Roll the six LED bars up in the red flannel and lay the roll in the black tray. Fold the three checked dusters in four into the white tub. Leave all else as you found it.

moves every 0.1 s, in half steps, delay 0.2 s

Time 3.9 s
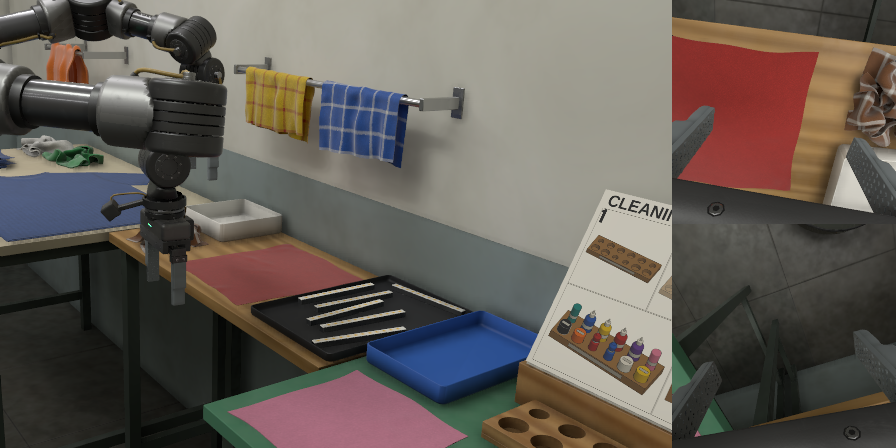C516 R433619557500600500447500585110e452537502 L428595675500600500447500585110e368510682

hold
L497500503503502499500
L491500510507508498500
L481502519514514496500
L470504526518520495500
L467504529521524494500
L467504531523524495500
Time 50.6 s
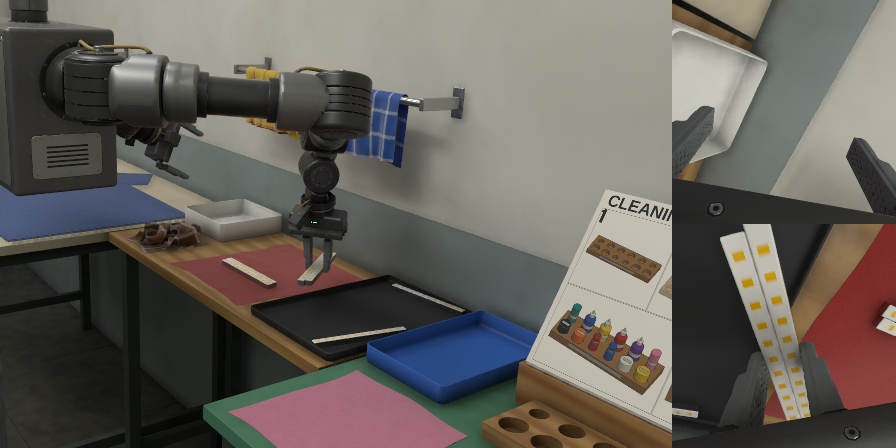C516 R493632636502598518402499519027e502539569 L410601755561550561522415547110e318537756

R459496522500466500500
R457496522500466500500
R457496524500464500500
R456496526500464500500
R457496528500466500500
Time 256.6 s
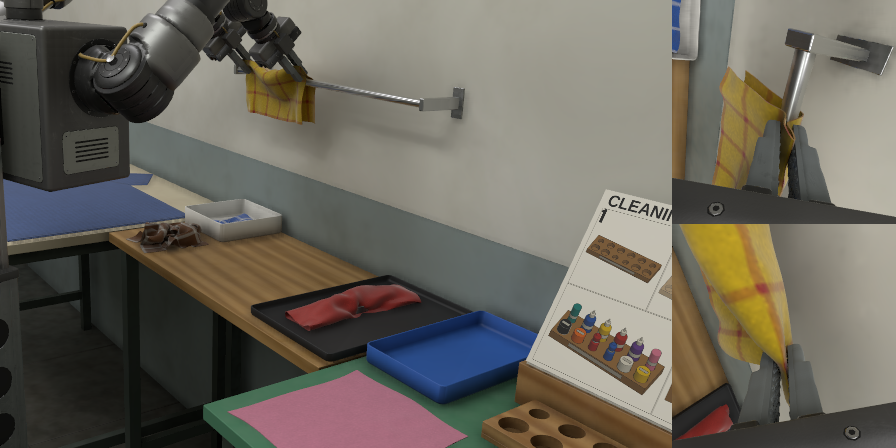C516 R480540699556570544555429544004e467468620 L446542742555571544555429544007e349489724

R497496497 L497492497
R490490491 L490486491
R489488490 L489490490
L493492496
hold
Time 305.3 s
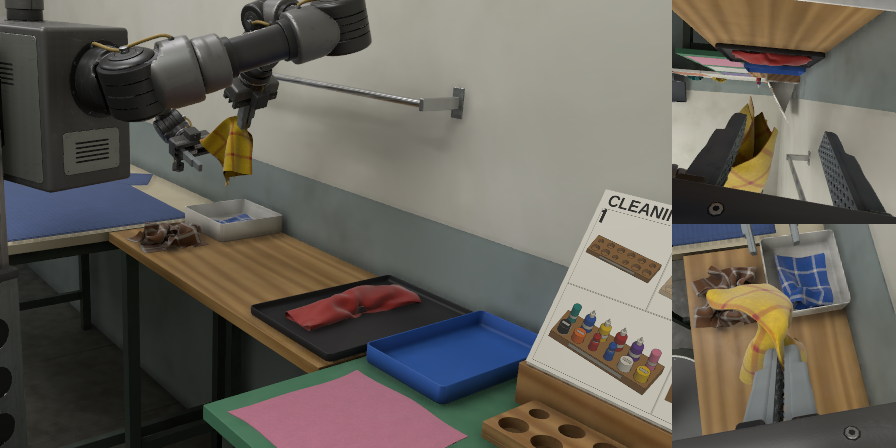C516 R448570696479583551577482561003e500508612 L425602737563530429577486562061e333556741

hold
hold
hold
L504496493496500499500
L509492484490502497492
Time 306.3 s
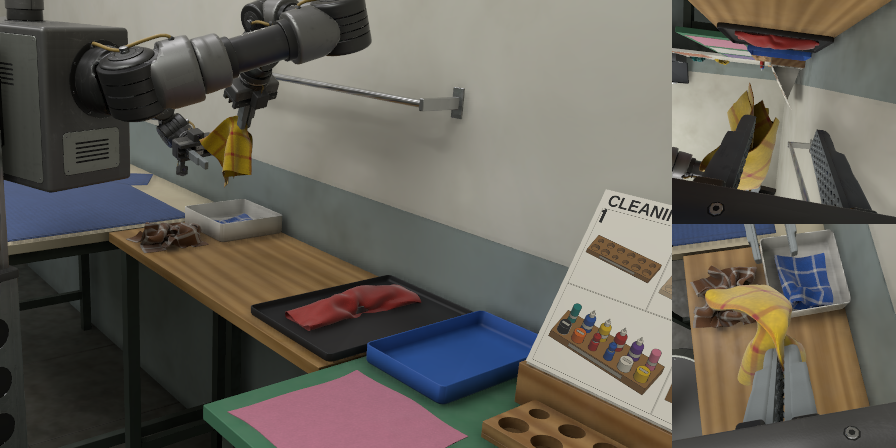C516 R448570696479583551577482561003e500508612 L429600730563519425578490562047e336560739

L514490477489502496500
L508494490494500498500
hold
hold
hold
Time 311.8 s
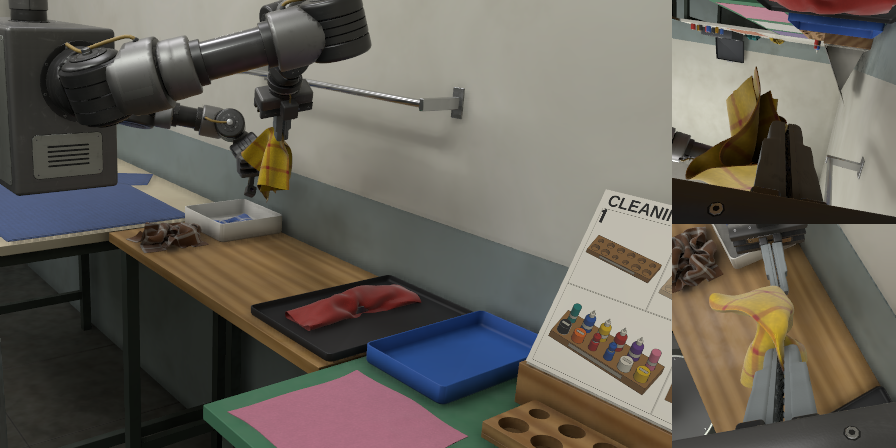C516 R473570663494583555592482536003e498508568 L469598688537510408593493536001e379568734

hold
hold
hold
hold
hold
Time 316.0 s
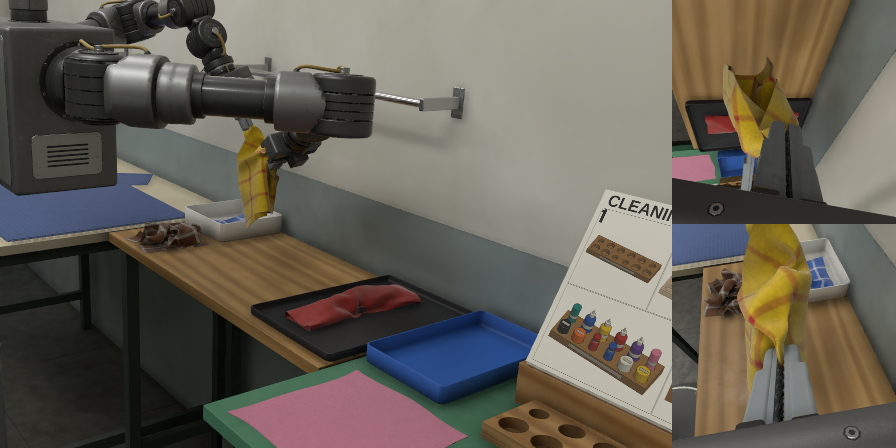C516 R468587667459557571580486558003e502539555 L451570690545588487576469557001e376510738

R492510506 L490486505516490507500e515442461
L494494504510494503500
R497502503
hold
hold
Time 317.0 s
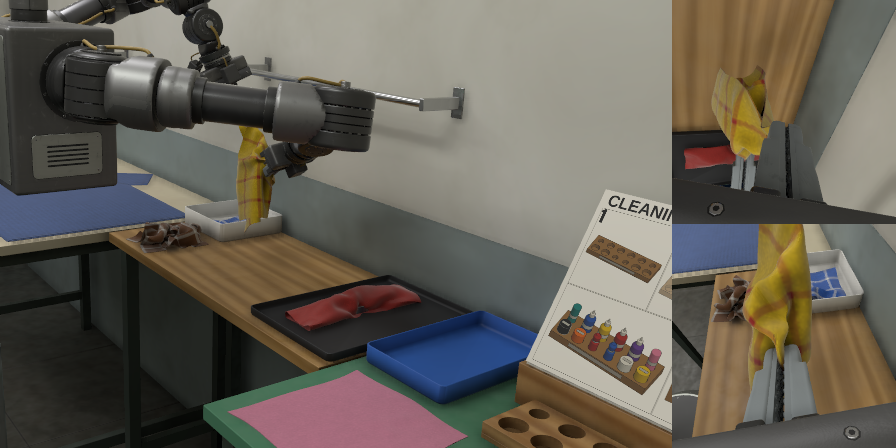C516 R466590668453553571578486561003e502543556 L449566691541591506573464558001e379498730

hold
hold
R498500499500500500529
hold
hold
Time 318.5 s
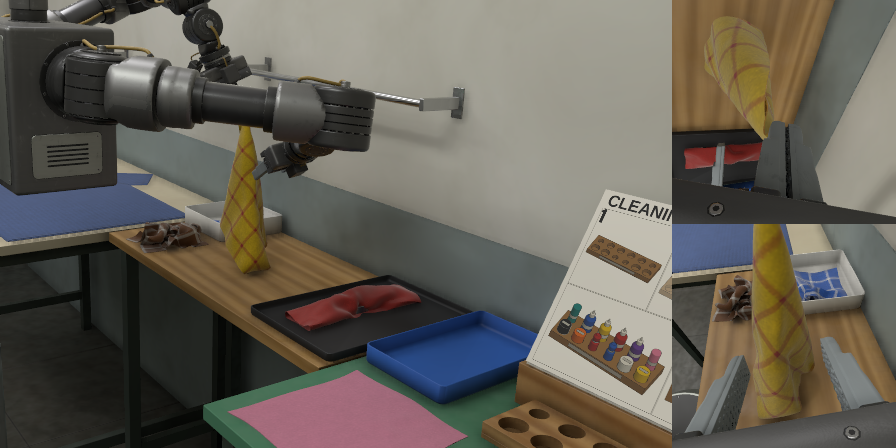C516 R466590668453553571577486562060e502543556 L449566691541591506573464558001e379498730

R509534486512498514500
R513540481517498518507
R513546479519498519500
R515548480519498519500
R513548481518498521500
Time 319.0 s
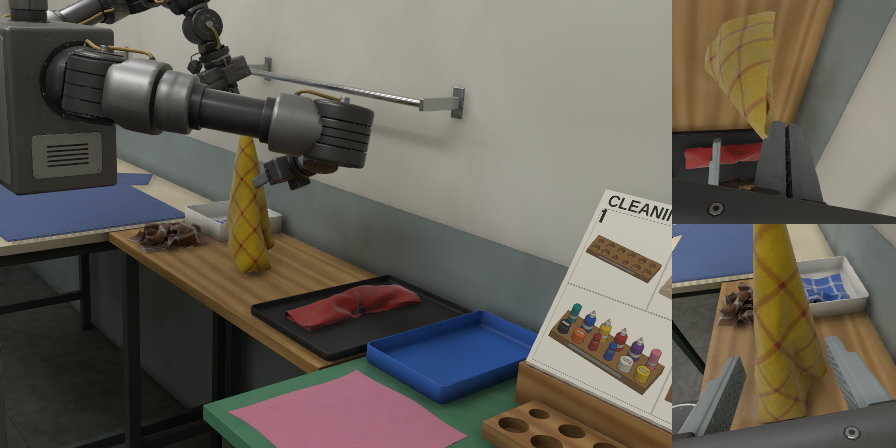C516 R467596666447541574578488562067e501553551 L449566691541591506573464558001e379498730

R513546481518498521503
R509538484514498515500
R508526488510498509500
R502512494
R499504497503500503500
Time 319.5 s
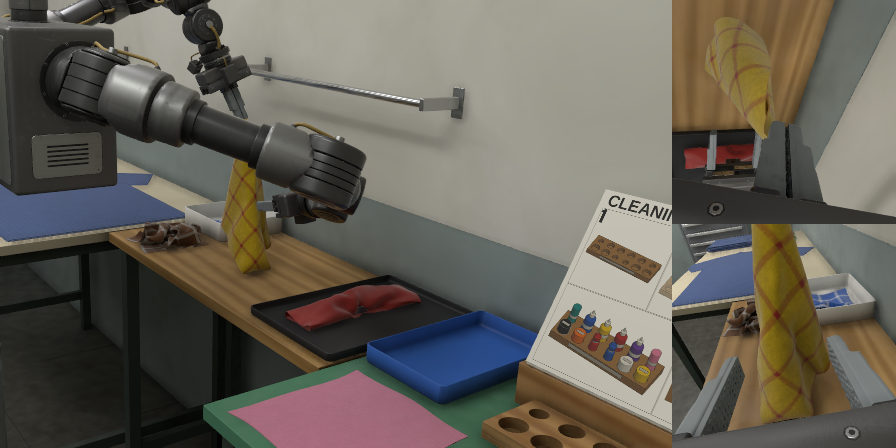C516 R471606661441523578578491562070e497564547 L449566691541591506573464558001e379498730

hold
R500500500
hold
hold
hold
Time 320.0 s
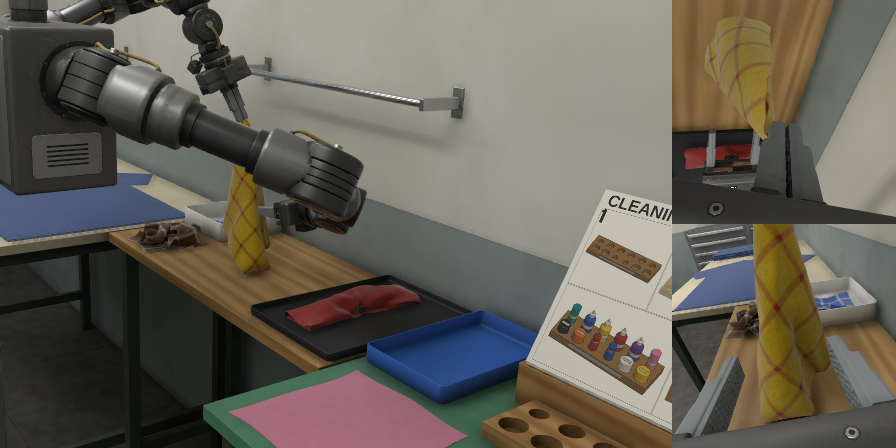C516 R471607661441520578578492562070e497565547 L449566691541591506573464558001e379498730

hold
hold
hold
hold
hold
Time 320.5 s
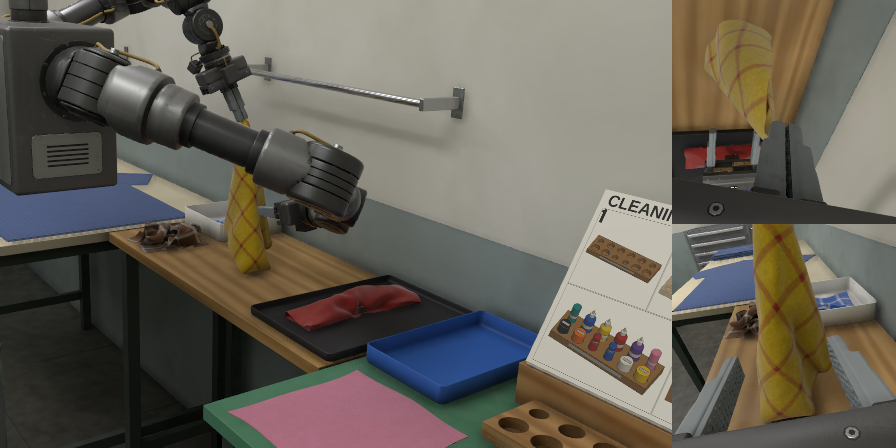C516 R471607661441520578578492562070e497565547 L449566691541591506573464558001e379498730

hold
hold
hold
hold
hold
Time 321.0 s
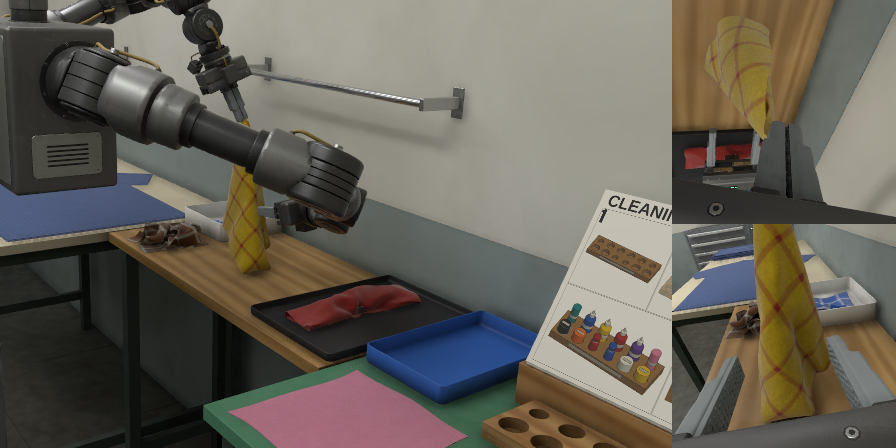C516 R471607661441520578578492562070e497565547 L449566691541591506573464558001e379498730

hold
hold
hold
hold
hold
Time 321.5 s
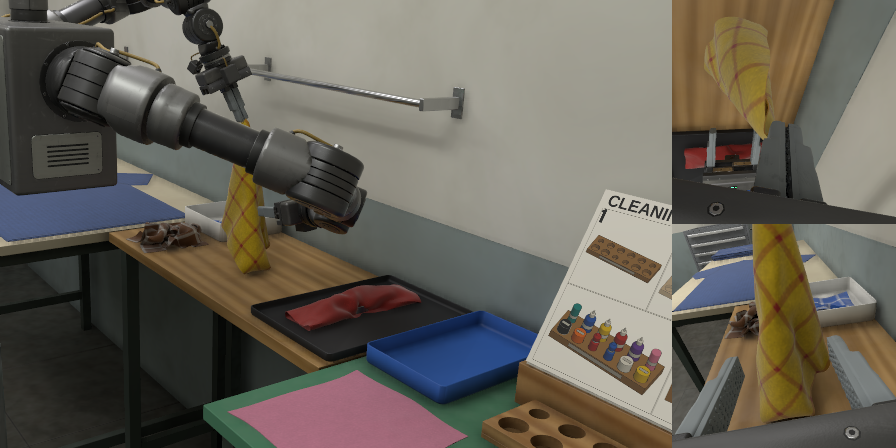C516 R471607661441520578578492562070e497565547 L449566691541591506573464558001e379498730

hold
hold
hold
hold
hold
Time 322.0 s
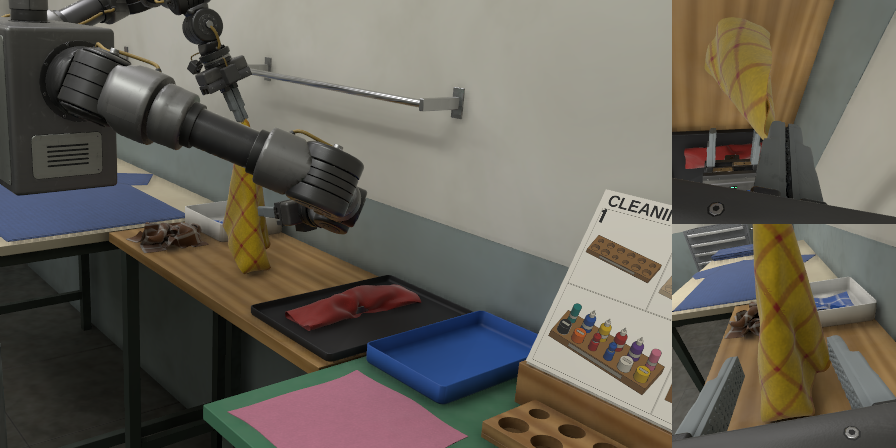C516 R471607661441520578578492562070e497565547 L449566691541591506573464558001e379498730

hold
hold
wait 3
L500496500503506503500
L500492500509512505500e501474484
L501486498516522507500e501454471
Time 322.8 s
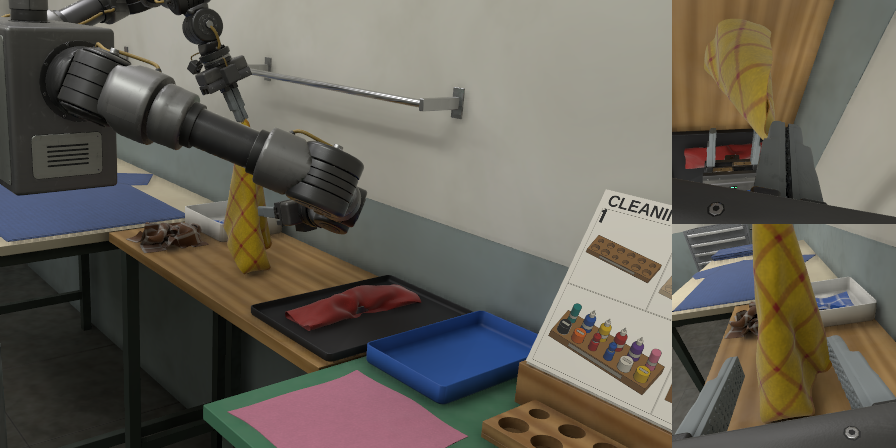C516 R471607661441520578578492562070e497565547 L449566691540591506574464557001e379498730

L501482498520528509500e500442460
L499480497523530512500e502442456
L500482500523532512500e500442454
L500484500523532512500e501444452
L499484502524532510500e503456457
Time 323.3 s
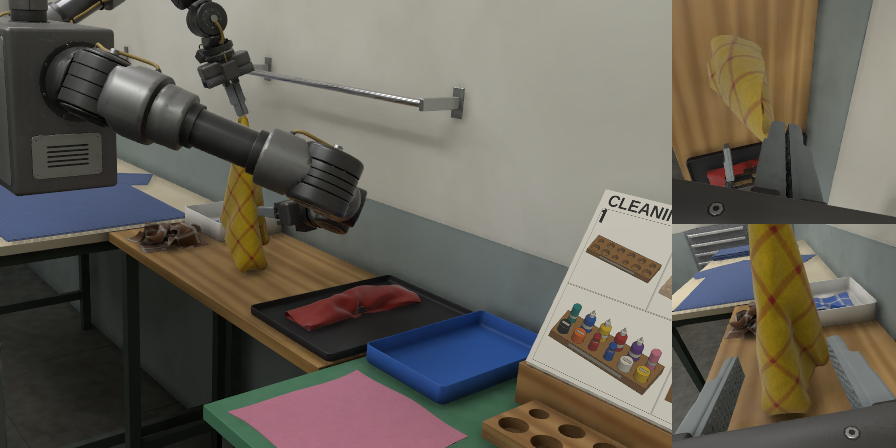C516 R471607661441520578578492562070e497565547 L449562691535593513587463533001e379485721

L500484500524532510500e506468462
L500486500523532512500
L500486500522532511500
L500488500522534511500
L499490502518534510500
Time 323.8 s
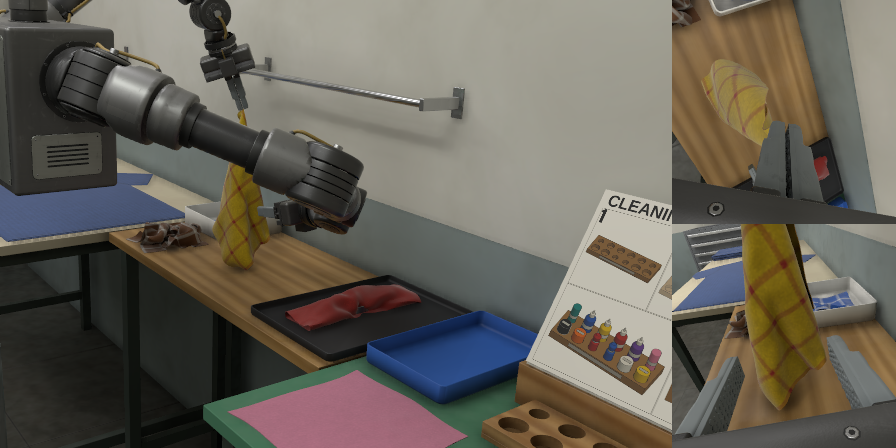C516 R471607661441520578578492562070e497565547 L449559691531593522595468502001e381477712

L498492499516536509500
L498490499514538509500
L500490500514538509500
L500490500512538508500
L500492500512538508500
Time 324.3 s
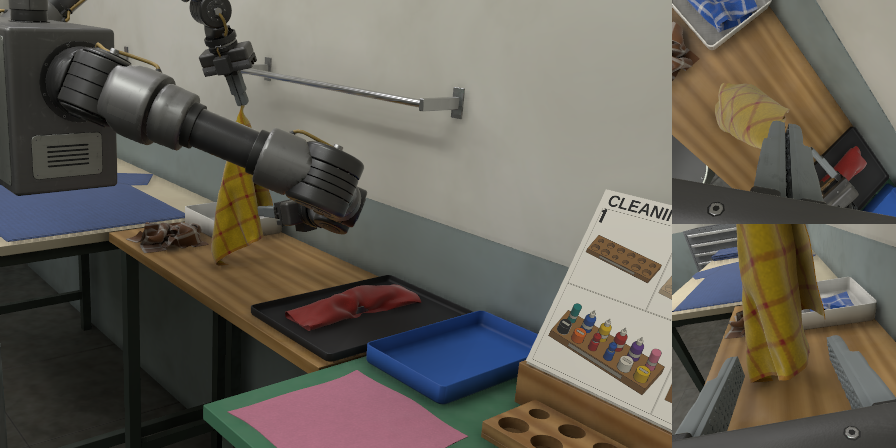C516 R471607661441520578578492562070e497565547 L449556691530592525593478469001e381475709

L500492500513538511500
L499494502513538511500e495486488
L500494500514538509500
L498494499514538509500
L498494499514538509500
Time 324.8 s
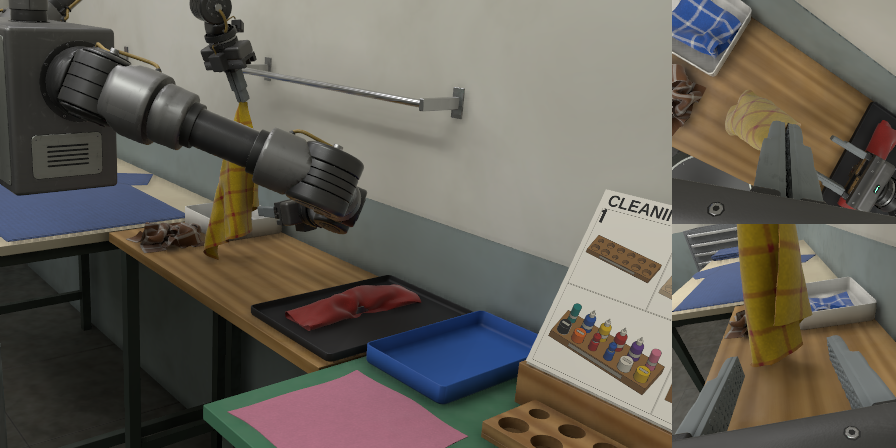C516 R471607661441520578578492562070e497565547 L449555691531592525579490440001e379472707

L499494502513536511500
L500496500511536510500
L500496500511536510500
L500498500510530508500
L500498500507522504500
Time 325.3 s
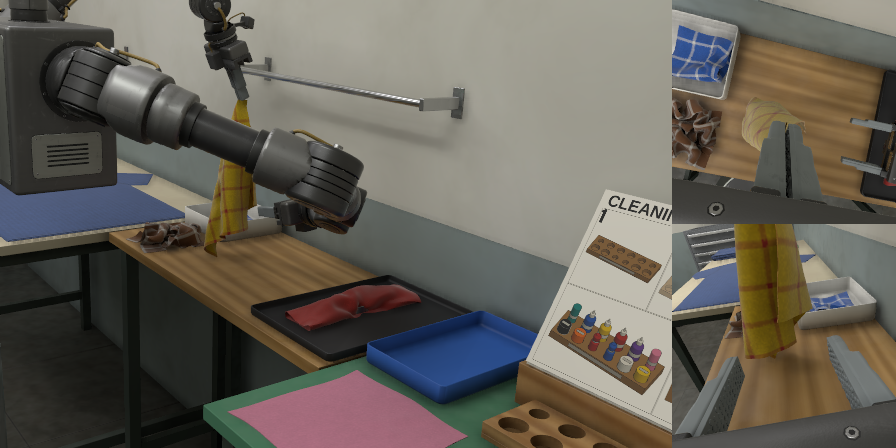C516 R471607661441520578578492562070e497565547 L449554691531592525558503418001e378471706

hold
L500500500502504501500
hold
hold
hold
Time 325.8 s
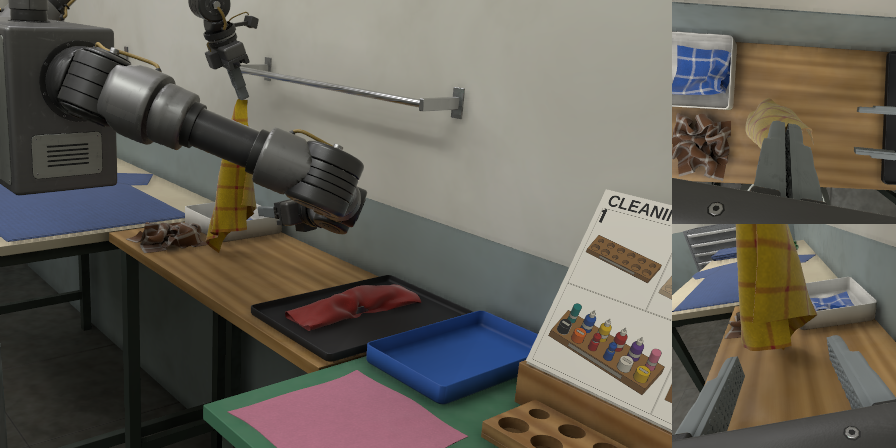C516 R471607661441520578578492562070e497565547 L449554691532591525549507413001e378470706

hold
hold
hold
hold
hold
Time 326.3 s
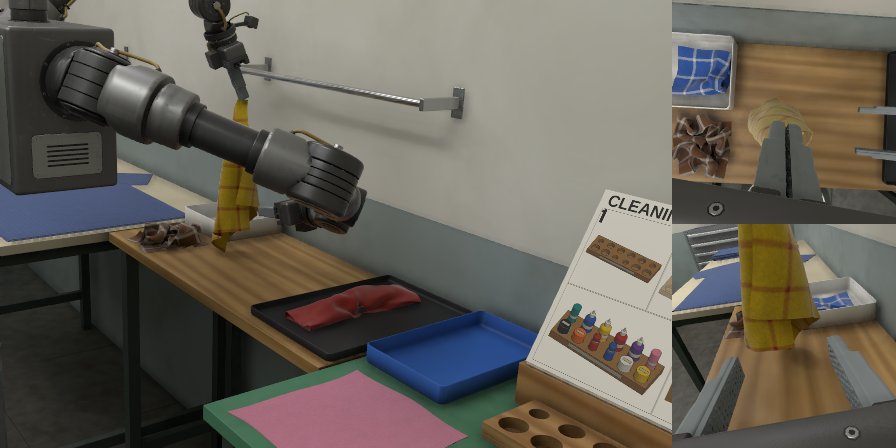C516 R471607661441520578578492562070e497565547 L449554691532591525549507413001e378470706

hold
hold
hold
hold
hold
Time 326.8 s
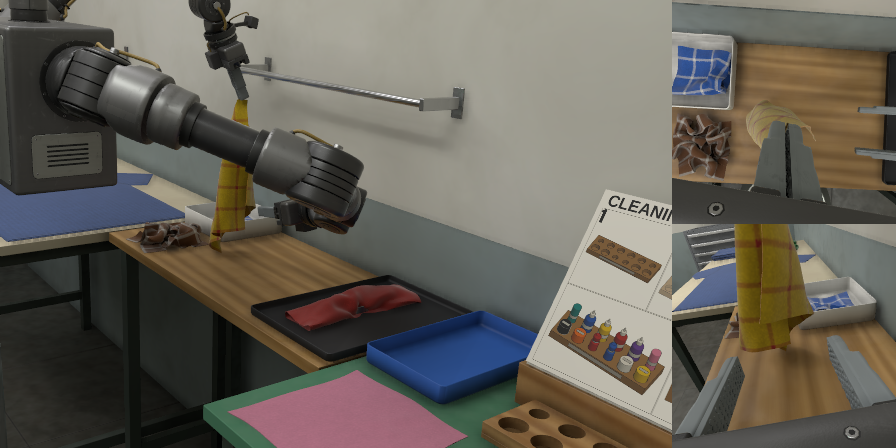C516 R471607661441520578578492562070e497565547 L449554691532591525549507413001e378470706

hold
hold
hold
hold
hold
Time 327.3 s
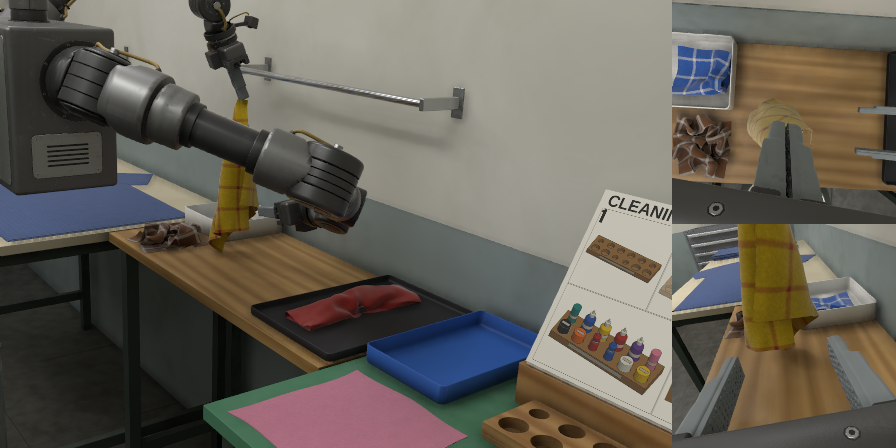C516 R471607661441520578578492562070e497565547 L449554691532591525549507413001e378470706

hold
hold
hold
hold
hold
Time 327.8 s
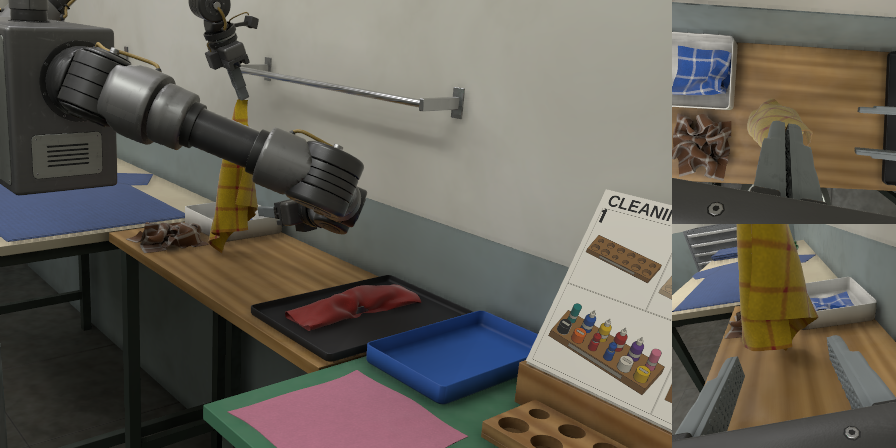C516 R471607661441520578578492562070e497565547 L449554691532591525549507413001e378470706

hold
hold
hold
hold
hold
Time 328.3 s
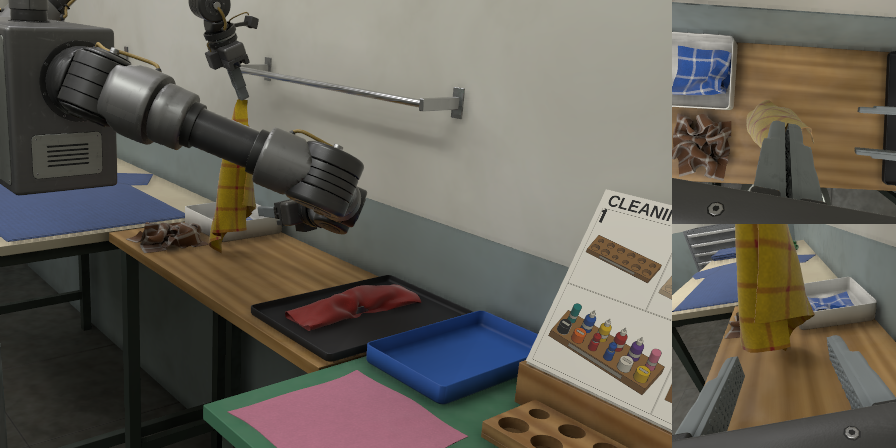C516 R471607661441520578578492562070e497565547 L449554691532591525549507413001e378470706

hold
hold
hold
hold
hold
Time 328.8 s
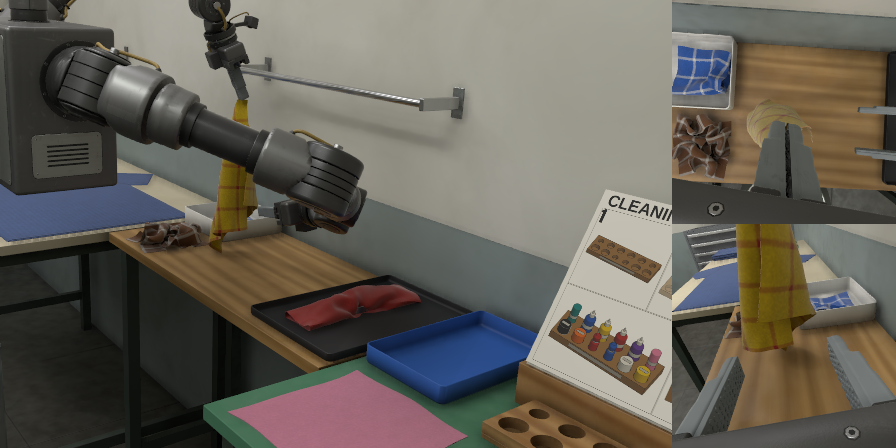C516 R471607661441520578578492562070e497565547 L449554691532591525549507413001e378470706

hold
hold
hold
hold
hold
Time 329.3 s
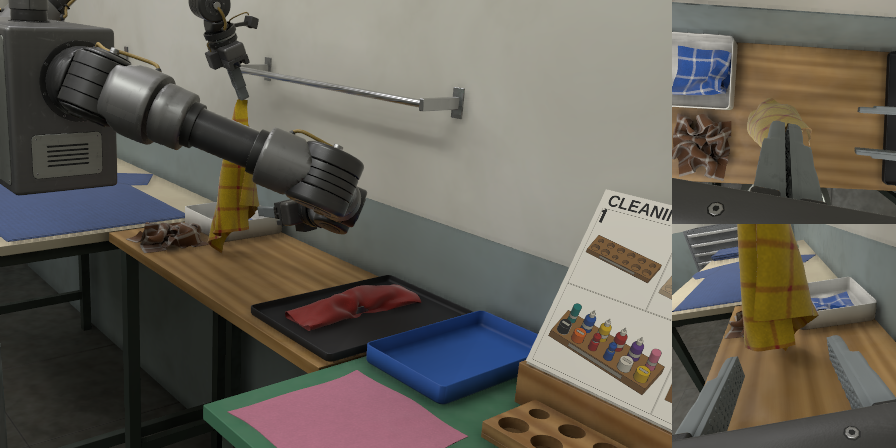C516 R471607661441520578578492562070e497565547 L449554691532591525549507413001e378470706

hold
hold
hold
hold
hold
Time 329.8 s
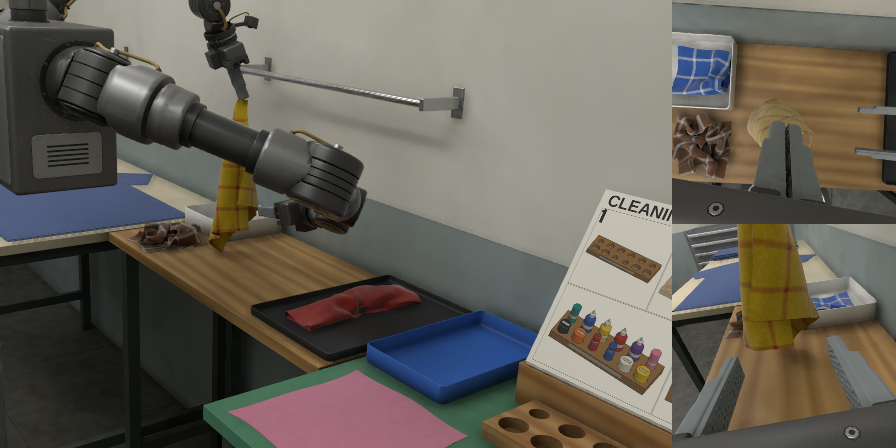C516 R471607661441520578578492562070e497565547 L449554691532591525549507413001e378470706

hold
hold
hold
hold
hold
